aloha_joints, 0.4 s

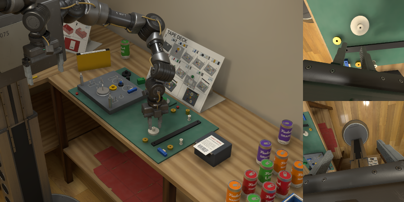R joints 130 7 -86 128 -69 35 -141, 316 -29 534, 0 0 -100, 0 -100 0, 110. L joints 36 63 -68 100 -65 -26 89, 361 446 80, 0 0 -100, 46 89 0, 33. Torso joints 927. Base. Camera 1506 -687 1335, -59 57 -57, 70 72 0
[0.623, 1.102, -1.183, 1.749, -1.133, -0.454, 1.557, 0.30, 2.263, 0.114, -1.507, 2.228, -1.206, 0.613, -2.457, 1.00, 0.927, 0.000, 0.000, 0.000]

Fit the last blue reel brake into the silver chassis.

[0.741, 0.825, -1.146, 1.398, -1.234, -0.476, 1.815, 0.30, 2.264, 0.112, -1.505, 2.230, -1.205, 0.614, -2.453, 1.00, 0.927, 0.000, 0.000, 0.000]
